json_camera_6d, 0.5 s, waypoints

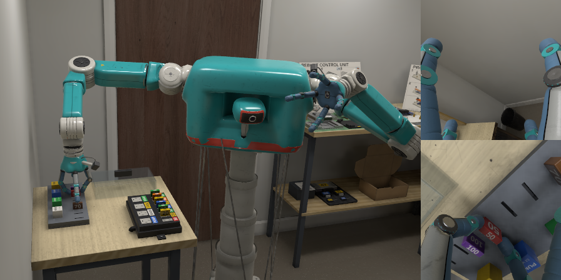R -439 164 1492, -5 94 33, -94 7 -32, 26, tips 0 -19 123, 96 0 108, 0 20 123, -96 0 109. L 265 -97 1188, -68 31 -67, -73 -21 65, 126, tips 0 73 123, 73 0 123, 0 -73 123, -73 0 123. Base. Camera 705, 5 -94 -33
{"right": {"position": [-0.439, 0.164, 1.492], "rotation": [0.326, 0.332, -0.885, -0.944, 0.067, -0.323], "gripper": 0.026, "thumb": [0.000, -0.019, 0.123], "index": [0.096, 0.000, 0.108], "middle": [0.000, 0.020, 0.123], "ring": [-0.096, 0.000, 0.109]}, "left": {"position": [0.265, -0.097, 1.188], "rotation": [-0.065, -0.928, -0.367, -0.733, -0.206, 0.649], "gripper": 0.126, "thumb": [0.000, 0.073, 0.123], "index": [0.073, 0.000, 0.123], "middle": [0.000, -0.073, 0.123], "ring": [-0.073, 0.000, 0.123]}, "base": [0.000, 0.000, 0.000]}

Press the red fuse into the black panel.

{"right": {"position": [-0.434, 0.137, 1.480], "rotation": [0.334, 0.330, -0.883, -0.941, 0.070, -0.331], "gripper": 0.009, "thumb": [0.000, -0.001, 0.114], "index": [0.086, 0.000, 0.117], "middle": [0.000, -0.006, 0.109], "ring": [-0.087, 0.000, 0.116]}, "left": {"position": [0.265, -0.097, 1.188], "rotation": [-0.065, -0.928, -0.366, -0.733, -0.205, 0.649], "gripper": 0.126, "thumb": [0.000, 0.073, 0.123], "index": [0.073, 0.000, 0.123], "middle": [0.000, -0.073, 0.123], "ring": [-0.073, 0.000, 0.123]}, "base": [0.000, 0.000, 0.000]}
